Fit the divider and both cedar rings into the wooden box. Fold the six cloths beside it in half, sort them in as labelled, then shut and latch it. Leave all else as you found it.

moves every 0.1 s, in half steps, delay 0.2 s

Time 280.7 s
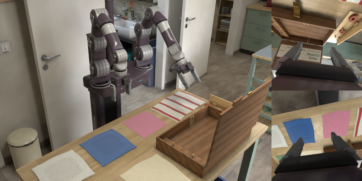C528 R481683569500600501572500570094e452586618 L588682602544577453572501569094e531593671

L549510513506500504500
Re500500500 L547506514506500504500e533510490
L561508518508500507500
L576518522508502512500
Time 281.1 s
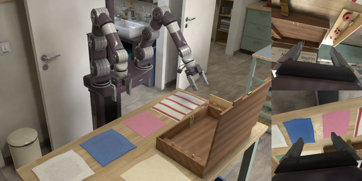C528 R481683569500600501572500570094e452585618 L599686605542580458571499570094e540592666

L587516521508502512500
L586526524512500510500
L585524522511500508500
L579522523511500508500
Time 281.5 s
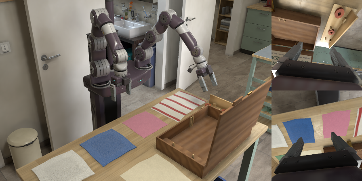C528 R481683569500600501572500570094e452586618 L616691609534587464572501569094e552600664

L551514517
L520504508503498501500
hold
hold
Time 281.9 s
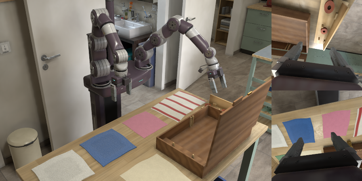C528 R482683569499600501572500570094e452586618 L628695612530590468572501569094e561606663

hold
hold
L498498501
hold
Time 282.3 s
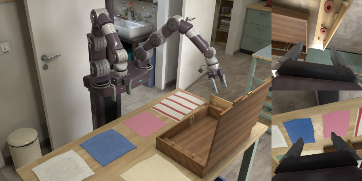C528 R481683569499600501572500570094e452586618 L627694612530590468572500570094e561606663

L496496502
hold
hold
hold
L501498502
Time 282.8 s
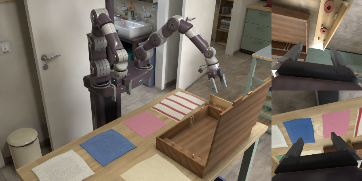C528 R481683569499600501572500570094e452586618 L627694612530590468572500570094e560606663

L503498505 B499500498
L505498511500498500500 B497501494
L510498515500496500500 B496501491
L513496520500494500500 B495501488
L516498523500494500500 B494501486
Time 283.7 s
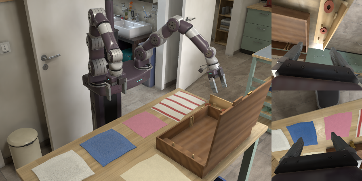C528 R473683572499600501576500565094e446586623 L627694612530590468572501570094e560607664

L529498535500490500500 B490502477
L527498536502490499500 B490503477
L527498536502490499500 B490503477
L530498536500490500500 B489502477
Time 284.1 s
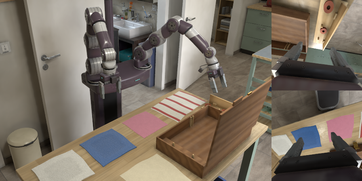C528 R464683576500600501580500560094e441586629 L627694612530590468572500570094e560607664

L527498536500492500500 B490502478
L523496533499492498500 B491502479
L522498529500492500500 B492502481
L522500525500492500500 B492502483
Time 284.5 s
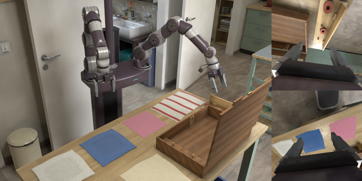C528 R455683580500600501584500555094e436586634 L627694613530590468572500570094e560608664

L518498522500494500500 B493502485
L514498520500496500500 B494501488
L510498515502496499500 B496501491
L505498509 B497500494
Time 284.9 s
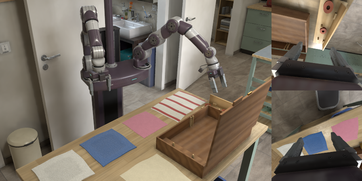C528 R450683584500600501586500551094e433586638 L628694613530590468572501570094e560609665

L502498504
B500500499
L497498499 B500501499
L498498501 B500501498
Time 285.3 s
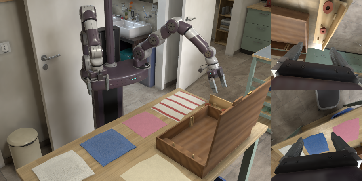C528 R448683584500600501587500550094e432586639 L627694613530590469572500570094e559609665

L501496506 B500500497
L503496510497498499500 B500500496
L503498510 B499501495
L502498513500498500500 B499501494
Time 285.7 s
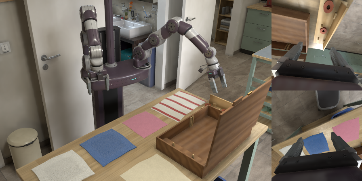C528 R448683584500600501587500549094e432586640 L628694612530590468572500570094e560609664

L504498516 B499501493
L506498517500496500500 B499501492
L506498517500496500500 B498501491
L507498519500496500500 B498501491
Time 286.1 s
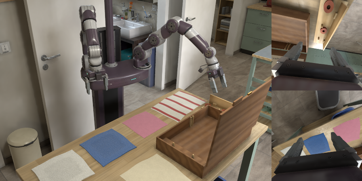C528 R446683585500600501588500548094e431586641 L627694612530590468572501569094e560608664

L507496523500496500500 B499501490
L508496525500494500500 B499502489
L510498524500494500500 B498502488
L511498526500494500500 B498502487
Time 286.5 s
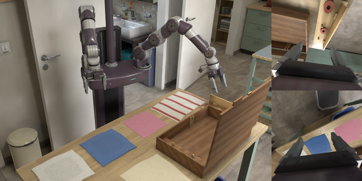C528 R443683587500600501589500545094e430586643 L627694612530590468572501570094e560608664

L510498529500494500500 B498502486
L511498530502494499500 B498502485
L514498531502494499500 B498502485
L514496531499494498500 B498502484
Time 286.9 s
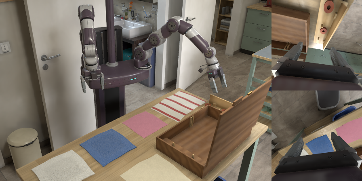C528 R439683589500600501591500541094e429586645 L627694612530590468572500570094e560607664

L513498534500494500500 B498502483
L515498537500492500500 B497502482
L515498537500492500500 B497503482
L515498539500492500500 B497503481
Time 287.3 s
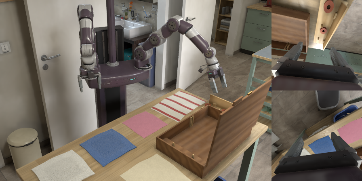C528 R435683591500600501593500537094e427586648 L627694612530590468572500570094e560606663

L516498541500492500500 B497503480
L516498541500492500500 B497503480
L516498541500492500500 B497503479
L517498543502492499500 B497503478
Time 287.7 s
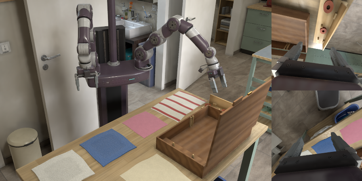C528 R430683595500600501595500531094e425586652 L628694612530590468572501570094e561606663

L518496545502490499500 B497503478
L519496546499490498500 B497503478
L519498546500490500500 B497503477
L517498547500490500500 B497503476
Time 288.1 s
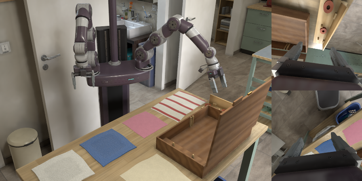C528 R425683599500600501597500525094e424586656 L628694612531590468572500570094e561605662

L520496548500490500500 B497503476
L520498548500490500500 B497503476
L521498550502490499500 B496504476
L520498553502490499500 B496504476
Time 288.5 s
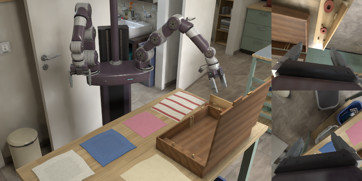C528 R419683604500600501598500518094e422586661 L628694612530590468571501570094e561604661

L520498553500490500500 B496503475
L522498552500490500500 B497503474
L521496550500490500500 B497504474
L521496550500490500500 B496504474
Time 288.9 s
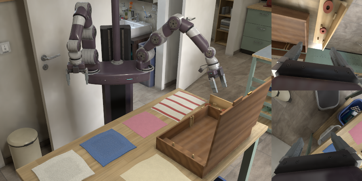C528 R414683609500600501599500511094e421586666 L628694613530590468572501570094e561603660

L522498552500488500500 B496503474
L521498554502488499500 B496503474
L521498554502490499500 B497504474
L520498553500490500500 B496504474
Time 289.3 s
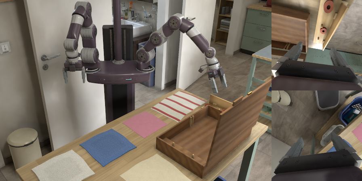C528 R409683615500600501600500503094e420586671 L628694613530590468571501570094e561602659

L522498552500490500500 B496504474
L522498552500490500500 B496504474
L522498552500488500500 B497504474
L522498552502488499500 B497503475
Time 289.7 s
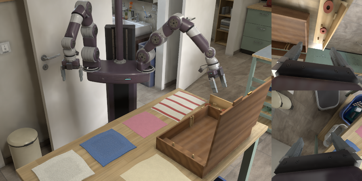C528 R404683622500600501600500495094e420586677 L628694613530590468572501570094e561602659

L520498553502490499500 B496503475
L519498551500490500500 B496503474
L520498553499490498500 B497504474
L522498552499490498500 B497504475
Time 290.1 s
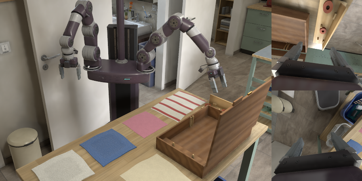C528 R400683628500600501599500488094e419586682 L627694613530590468572501570094e561601658

L522498547502490499500 B496504476
L520498548502490499500 B496503476
L518496549500490500500 B497503476
L518498549500490500500 B497503476
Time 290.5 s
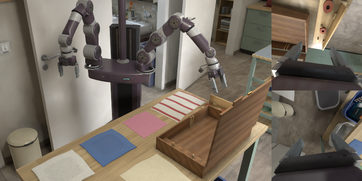C528 R396683635500600501598500481094e420586687 L628694613531590468572500570094e561601657

L519498546500490500500 B497503476
L520500544500490500500 B497503477
L518498545500490500500 B497503478
L518498545502490499500 B496503478
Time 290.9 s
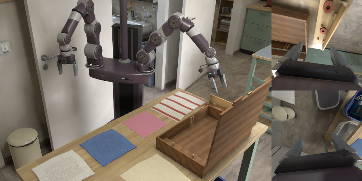C528 R393683642500600501597500474094e420586692 L628694612530590468572501570094e560601656

L517498543502492499500 B497503479
L516498541500492500500 B497503479
L516498541500492500500 B497503480
L515498539500492500500 B497503480
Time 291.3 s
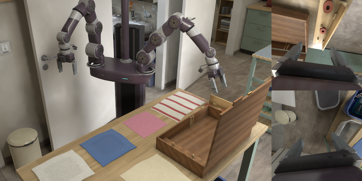C528 R391683648500600501595500468094e421586697 L628694613530590468572501570094e560600655

L515496539500492500500 B497503481
L514498536502492499500 B498503482
L513498534502492499500 B498502483
L513498534500492500500 B498502483
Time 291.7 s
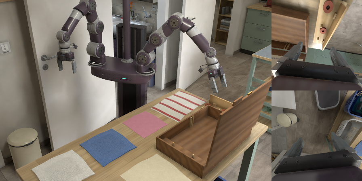C528 R390683654500600501593500463094e423586700 L628694613530590468572501570094e560600654

L512498532500494500500 B497502484
L512498532500494500500 B498502485
L513498529500494500500 B498502486
L509498527500494500500 B498502486
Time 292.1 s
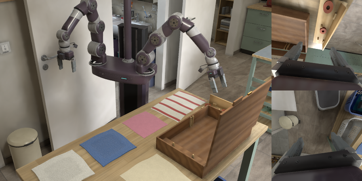C528 R388683659500600501591500458094e424586704 L628694613530590468571501570094e560600653

L508498525 B498502487
L508498525500496500500 B498502488
L509498522502494499500 B498502489
L507498519 B499501490
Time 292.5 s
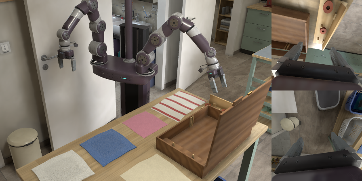C528 R388683663500600501589500454094e425586706 L628694613530590468572501570094e560600653

L507498519500496500500 B499501491
L505498518 B499501492
L504498516499496498500 B499501492
L505498513 B499501493
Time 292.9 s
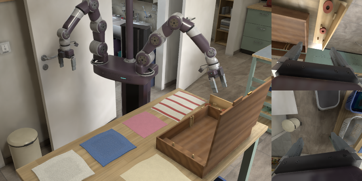C528 R387683665500600501588500452094e425586708 L628694613530590468572501570094e560600652

L504498512500498500500 B499501494
L503498510500498500500 B499501496
L502498508 B499500497
B500500497
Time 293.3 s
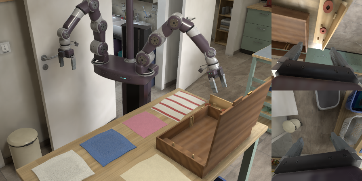C528 R387683667500600501587500451094e426586709 L628694613530590468571500570094e560600652

L498496505
L496496502
B499501499
L498498505 B499502496
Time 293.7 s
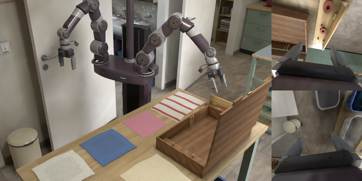C528 R387683668500600501587500450094e426586709 L627694613531590468572500570094e559600652

L501498515500498500500 B499502493
L505498522500496500500 B499503491
L505498527500494500500 B498505488
L506498533500494500500 B498506485
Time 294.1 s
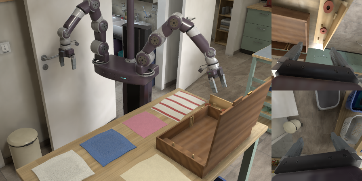C528 R387683669500600501586500449094e427586710 L627694612530590468572500569094e559600652

L506500538500492500500 B498507483
L507500544500492500500 B498508481
L507498546500492500500 B497508479
L509498549502490499500 B497509478
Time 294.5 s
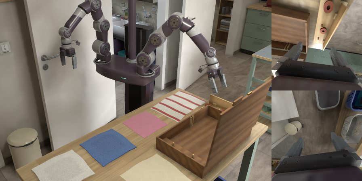C528 R389683673501600501583500445094e430586712 L627694612530590468572501570094e560599651

L508498552502490499500 B497509477
L509498554500490500500 B497509477
L509500554500490500500 B497509477
L508498552500490500500 B497510477
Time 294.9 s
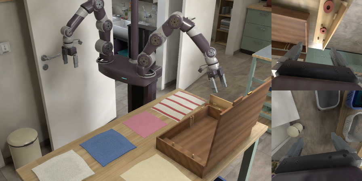C528 R390683679501600501579500439094e435586715 L627694612531590468572500570094e560598649

L507498550502492499500 B497510477
L507500548502492499500 B497509478
L507500546500492500500 B497508479
L506498542500492500500 B497507481
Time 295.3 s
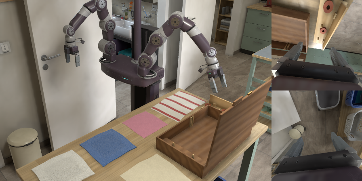C528 R393683684501600501575500434094e439586717 L627694612531590468572500570094e560597647

L506496538500492500500 B498506483
L503498532 B498506486
L502498526501496502500 B498505488
L503498519503496501500 B498504491
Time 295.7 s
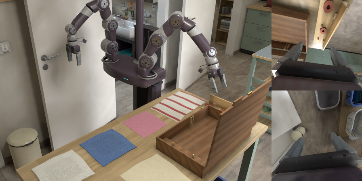C528 R395683688501600500572500430094e443586719 L627694612531590468572501569094e560597646

L503498514 B499502494
L497498508499498498500
L497498504
L496498502500500500500
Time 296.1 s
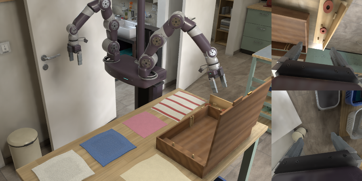C528 R396683690501600501570500429094e444586719 L627694612530590468572500569094e560597646

hold
hold
L503502501501500502483
L522520507508500507500
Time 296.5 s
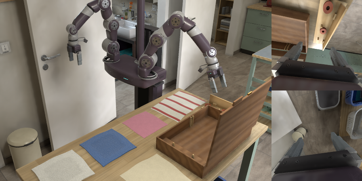C528 R396683690501600501570500429094e444586719 L627694612530590468572500569094e560597646

L545540513513500513466
L558552518517500516500
L559554519520500517460
L557554520519500515460
